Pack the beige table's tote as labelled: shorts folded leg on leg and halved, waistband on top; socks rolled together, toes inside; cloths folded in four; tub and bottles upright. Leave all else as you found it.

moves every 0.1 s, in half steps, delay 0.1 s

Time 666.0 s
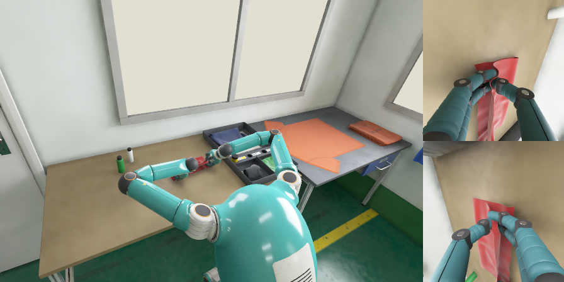C533 R511722530462576552545565438000t500496646i512498644m488506648e603665524 L466722496462576552455435561000t500501644i512497647m488497647e429670421

L503506498
R500502500 L502502499
hold
hold
hold
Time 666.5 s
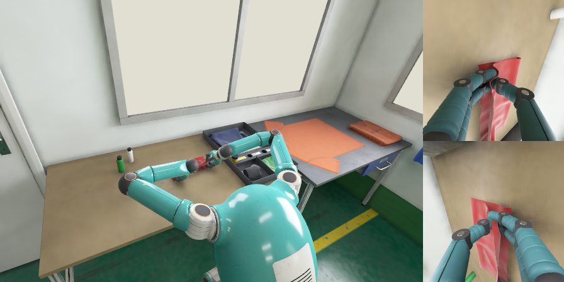C533 R511722530462576552545564438000t500496646i512498644m488506648e603666524 L467723496462576552455435562000t500501644i512497647m488497647e429670421

R498498501t500525485m500478488 L497498502i500521489m500518490
R498496504t500518489i500491495m500483491 L496496505t500484491i500515492m500513493
R496494505t500501496i500507500m500499496 L496494505t500502498i500499497m500498498
R496494505t500497499i500508502m500500498 L496494505t500505501i500498499m500498500
R496494505t500487500i500516503m500510499 L496494505t500516501i500488499m500488500
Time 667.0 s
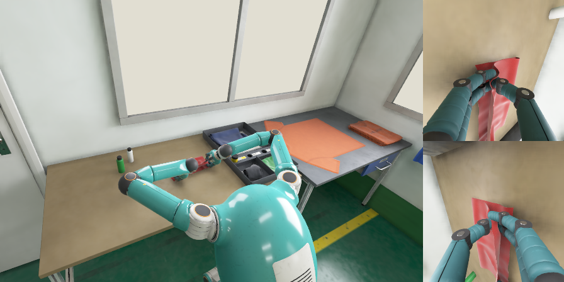C533 R511721531462576552545564438000t500495645i512500643m488507647e603665524 L466722497462576552455435562000t500502644i512495646m488495646e429670421

R496494505t500481501i500523503m500515499 L496496505t500522502i500483500m500483500
Rt500483501i500519501m500514500 Lt500519501i500484500m500484500
R498500501t500493500i500509500m500507500 Lt500508500i500492500m500492500
Rt500500501i500501500 Lt500499500i500499500m500499500
